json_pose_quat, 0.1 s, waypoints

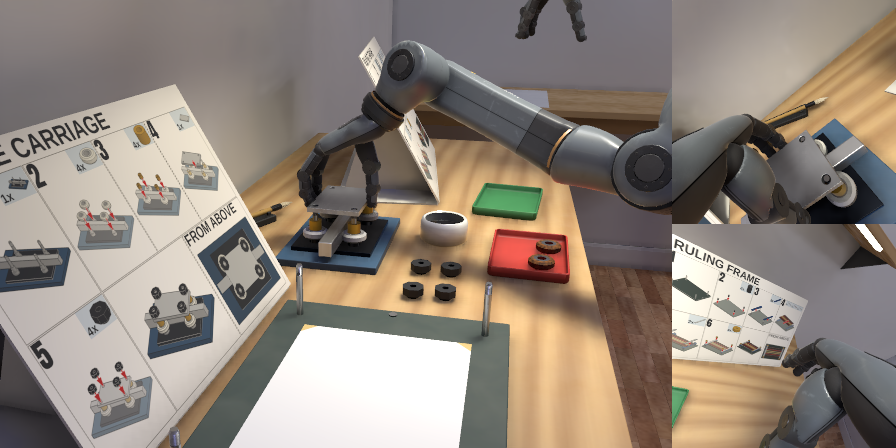R 529 -144 293, 0 0 -100, 100 0 0, 96, tips 17 -13 122, 29 106 123, 6 107 125, -18 107 121. L 586 383 77, -1 1 -100, -88 -48 0, 72, tips 16 -3 124, 28 -91 125, 6 -92 124, -17 -92 121. Camera -95 1139 395, 64 -69 -34, -74 -68 0
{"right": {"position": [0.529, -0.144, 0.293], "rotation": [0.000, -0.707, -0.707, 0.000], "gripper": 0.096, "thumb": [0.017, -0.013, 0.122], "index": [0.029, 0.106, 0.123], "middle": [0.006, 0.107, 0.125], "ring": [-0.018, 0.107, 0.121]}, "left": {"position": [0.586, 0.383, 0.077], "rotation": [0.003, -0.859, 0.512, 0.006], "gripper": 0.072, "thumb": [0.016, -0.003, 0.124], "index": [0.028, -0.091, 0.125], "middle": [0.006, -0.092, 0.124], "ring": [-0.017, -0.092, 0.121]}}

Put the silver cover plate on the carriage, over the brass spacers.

{"right": {"position": [0.528, -0.144, 0.292], "rotation": [0.000, -0.708, -0.706, 0.000]}, "left": {"position": [0.586, 0.383, 0.073], "rotation": [-0.001, -0.859, 0.512, 0.004], "gripper": 0.057, "thumb": [0.019, -0.038, 0.121], "index": [0.026, -0.071, 0.124], "middle": [0.006, -0.082, 0.124], "ring": [-0.017, -0.087, 0.121]}}
